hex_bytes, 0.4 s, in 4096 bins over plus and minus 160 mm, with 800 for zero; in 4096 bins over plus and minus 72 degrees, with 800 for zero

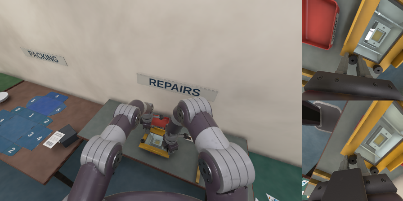R 109 793 389, 1 100 1, -39 0 92, 27. L -22 794 535, 1 100 0, -12 0 -99, 27. Base. Camera 1842, 0 69 72, 100 0 0

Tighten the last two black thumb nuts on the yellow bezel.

7FE7FA8017FD7FCDB8FFF8007FC8018047FCDBBFFF800800800
